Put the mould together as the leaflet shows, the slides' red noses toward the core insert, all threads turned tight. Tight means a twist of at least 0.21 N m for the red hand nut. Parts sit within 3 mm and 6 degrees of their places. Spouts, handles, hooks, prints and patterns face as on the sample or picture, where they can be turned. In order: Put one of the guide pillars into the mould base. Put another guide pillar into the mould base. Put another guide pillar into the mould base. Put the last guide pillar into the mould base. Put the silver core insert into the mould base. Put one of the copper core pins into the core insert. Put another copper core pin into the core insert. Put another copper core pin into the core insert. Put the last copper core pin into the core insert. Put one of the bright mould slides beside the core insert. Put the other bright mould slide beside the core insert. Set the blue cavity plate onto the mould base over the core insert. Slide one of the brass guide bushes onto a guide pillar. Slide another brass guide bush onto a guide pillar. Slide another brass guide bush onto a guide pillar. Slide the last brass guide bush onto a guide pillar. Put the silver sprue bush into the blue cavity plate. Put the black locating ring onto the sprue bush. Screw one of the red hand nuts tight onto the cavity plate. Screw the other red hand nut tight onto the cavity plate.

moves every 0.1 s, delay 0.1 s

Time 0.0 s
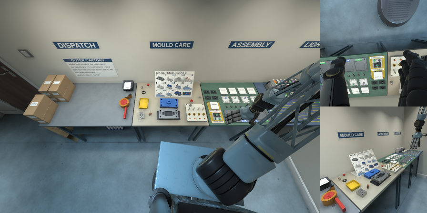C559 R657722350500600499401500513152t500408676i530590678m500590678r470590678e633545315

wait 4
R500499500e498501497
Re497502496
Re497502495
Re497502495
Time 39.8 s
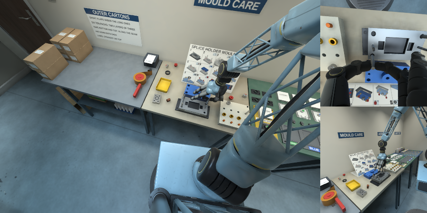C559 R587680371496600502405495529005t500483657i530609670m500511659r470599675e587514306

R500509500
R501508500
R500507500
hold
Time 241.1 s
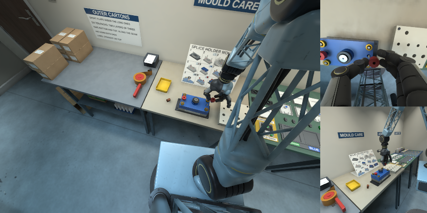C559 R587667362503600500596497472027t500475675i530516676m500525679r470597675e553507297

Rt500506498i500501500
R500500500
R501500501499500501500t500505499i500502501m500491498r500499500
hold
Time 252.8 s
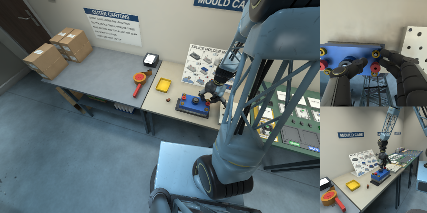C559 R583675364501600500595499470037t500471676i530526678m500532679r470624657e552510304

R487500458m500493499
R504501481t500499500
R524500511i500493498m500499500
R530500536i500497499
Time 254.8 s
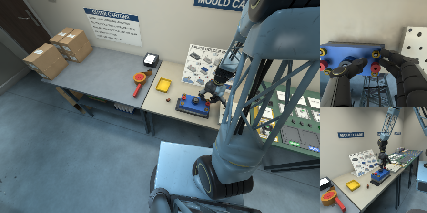C559 R582676361501600500595500470038t500471676i530526678m500533680r470624657e552510304

R487500458m500492498
R504500481m500497499
R523500511i500493499
R529500536i500498500
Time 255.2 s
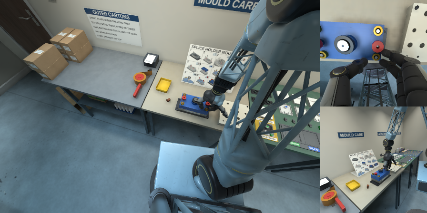C559 R582675353500600501595500470031t500471676i530527678m500526678r470624657e554508301

R521500545499499500500
R505498530501493499500t500503499
R493499503500487500500t500507498
R488498483501484500500t500503499
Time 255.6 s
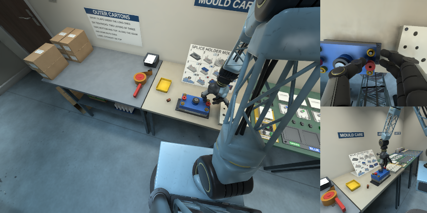C559 R587676365500600500597500477033t500469676i530526678m500526678r470624657e554511306

R492499480501484500500
R498500487500489500500
hold
hold
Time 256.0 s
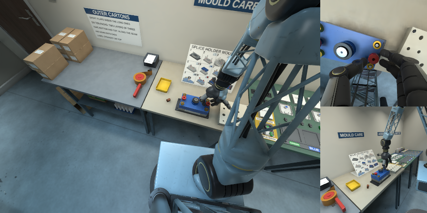C559 R584675359500600500600500495032t500471676i530526678m500526678r470624657e556509303

hold
hold
hold
R500501500t500503500i500497500m500497500
R500502500t500505500i500495500m500495500
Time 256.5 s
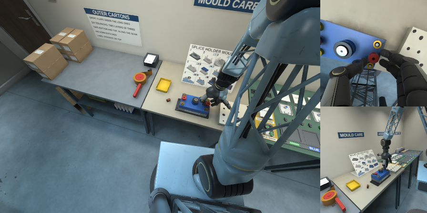C559 R584675359500600500600500495032t500471676i530526678m500526678r470624657e556509303

R500502500t500505500
Rt500505500i500495500m500495500
R500501500t500499500i500495500m500500499
R500502500500501500500m500500499
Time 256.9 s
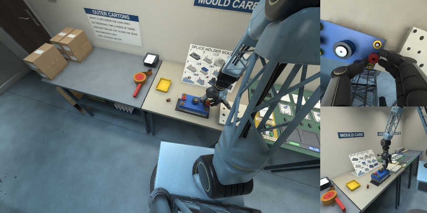C559 R584676359500600500600500495024t500475676i530521678m500522678r470624657e556509303

R500502500500506500500i500495500
R499501500500512500500i500495500
R499500500500515500500i500495500m500501501
R499500500500515500500i500495500
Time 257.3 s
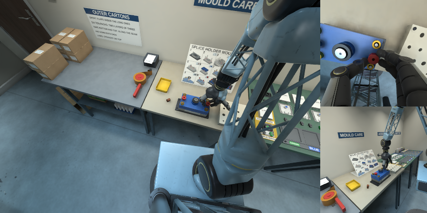C559 R584676359500600500599500484027t500473676i530515678m500523678r470624657e554510304

R499500501500514500500t500507498i500496498m500496499r500499501
R498500500500514500500t500519493i500488494m500486495r500494505
R498500500500515500500t500530487i500480490m500478491r500493506
R499499500500515500500t500524489i500483492m500481493r500492506
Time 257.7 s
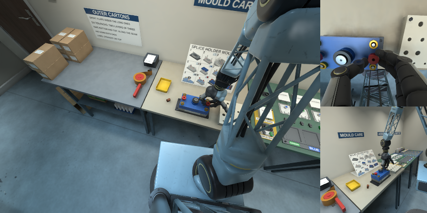C559 R583676359500600500592500461022t500476675i530511677m500521677r470620661e552510305

R499499501500515500500t500522490i500485493m500483493r500492506
R499499500500515500500t500525489i500483492m500480492r500492506
R499499500500515500500t500528487i500482491m500477491r500492505
R500499500500515500500t500529486i500481490m500475490r500492505
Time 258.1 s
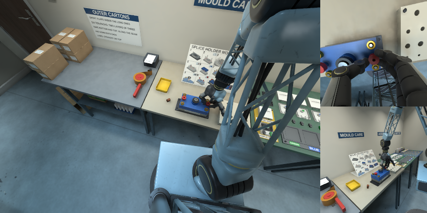C559 R583676359500600500583500445022t500477675i530510676m500522677r470612667e550510305

R500499500501516500500i500482491r500492505
R499499499501516500500i500484492r500492505
R499498499500516500500r500492505
R499498499500515500500r500493504
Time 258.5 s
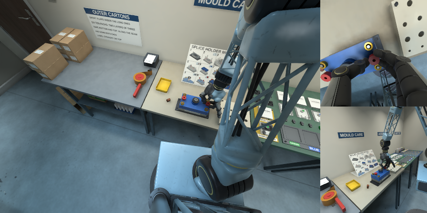C559 R583677360500600501570500428022t500477675i530507676m500523677r470603673e547511306

R500499499500510500500
Ri500487493m500473488
hold
Ri500489494m500472488
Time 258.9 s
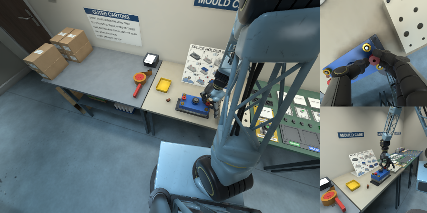C559 R583677360500600500562500421022t500478674i530506675m500523677r470597676e546511307

R500498498500502500500
R499498498500507500500
R499499498500512500500
R499498499501515500500
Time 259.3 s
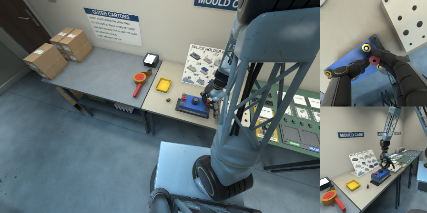C559 R582677361500600500555500416022t500478674i530505675m500524677r470597676e545512307

R499498499501516500500
R499498499500516500500i500492496m500471488r500499500
R499498499500516500500
R499498499500516500500
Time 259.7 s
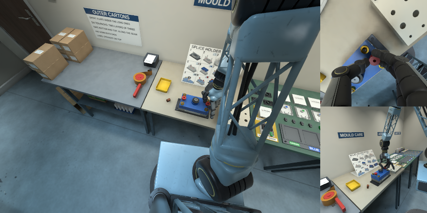C559 R582677361500600500534500406023t500479674i530502674m500525678r470596676e543512308

R499498498500515500500i500496497m500469487r500498500
R499498498500510500500
Ri500498499
hold
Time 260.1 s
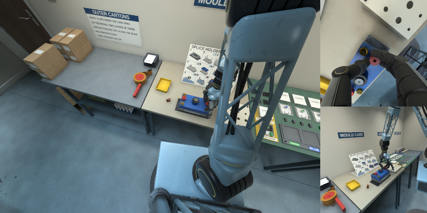C559 R582677362500600500523500403023t500479674i530501674m500525678r470594676e541513309

hold
R499498498501509499500
R498498498501516499500
R498498499500519500500i500500499m500468486
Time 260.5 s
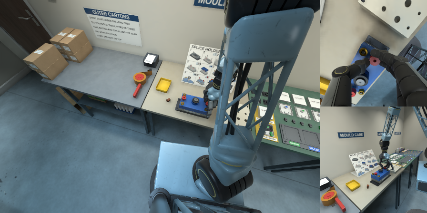C559 R582677362500600501513500401023t500479674i530499673m500525678r470594676e540513309

R498498499500518500500
R499499499500512500500i500507503m500467485
hold
R499499497i500509505m500466485
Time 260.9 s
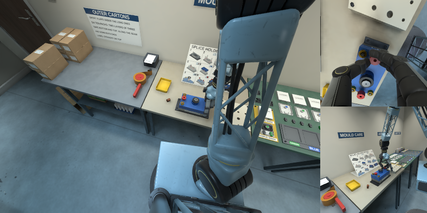C559 R582676362500600500497500400022t500480674i530496671m500525678r470594676e538514310

hold
Rt500520491i500507504m500473489
Rt500507497i500502501m500491497
R499498497t500499500i500501500m500500501
Rm500501500
R499498498i500502501
R499498498t500501499i500504501m500501499
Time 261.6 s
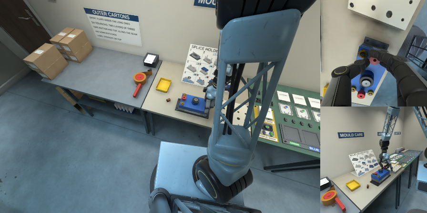C559 R582676362500600500496500400027t500477675i530495670m500527679r470594676e538514309

R499498498t500499499i500508502m500503499r500502499
R499497498t500493500i500519505m500506500r500511495
R499495499t500487501i500533507m500509500r500520489
R499486499t500483501i500539507m500511500
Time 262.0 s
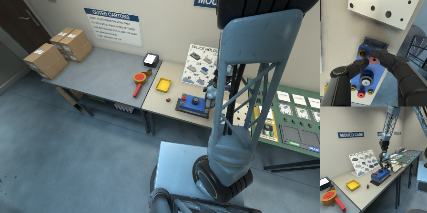C559 R582675362500600500496500400034t500473674i530503672m500531678r470600673e538513308

R499478499t500485501i500541503m500512500r500516490
R499470495t500487500i500522501m500512500r500512491
R497468491t500488500i500511500m500512500r500509493
R496464488t500489500i500504501m500510500r500505496
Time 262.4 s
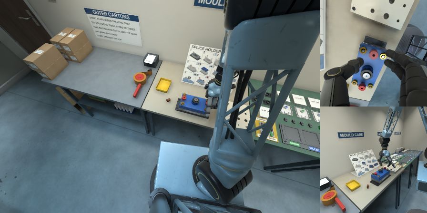C559 R582665361500600500496500400064t500457675i530545677m500544678r470620661e539508295

R496463487t500493500i500503501m500506500r500503497
R496467488t500497500m500502500r500504496
R497475490m500499500
R498487494t500501500m500498500
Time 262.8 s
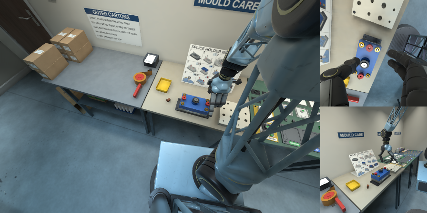C559 R580651356500600501496501400079t500449675i530548678m500551678r470623658e548502277

Rm500497500
hold
Rm500498500
hold
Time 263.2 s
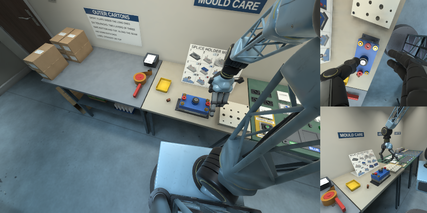C559 R580649354500600500496500400076t500450675i530548678m500549678r470624657e549501275

hold
hold
R500499500
hold
hold
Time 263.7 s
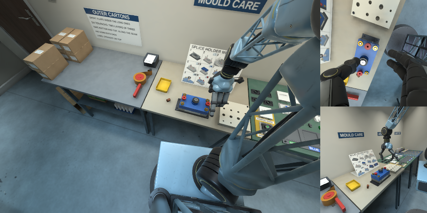C559 R580649355500600500496500400075t500450675i530548678m500548678r470624657e549501275

hold
hold
hold
hold
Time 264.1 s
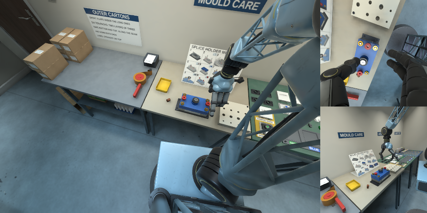C559 R580649355500600500496500400075t500450675i530548678m500548678r470624657e549501275

hold
hold
hold
hold
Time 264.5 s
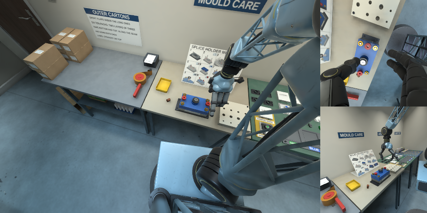C559 R580649355500600500496500400075t500450675i530548678m500548678r470624657e549501275

done
